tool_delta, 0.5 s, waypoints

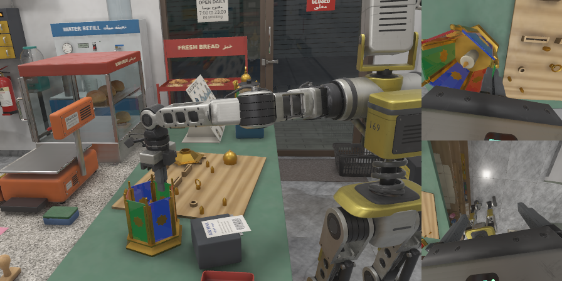R 652 187 1431, 0 100 0, 98 0 18, 110. L -164 467 916, 0 100 0, 46 0 89, 2. Base. Camera 603, -2 34 94, 100 5 0

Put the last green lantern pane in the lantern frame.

R500500500 L500500501500500500514 B500500500
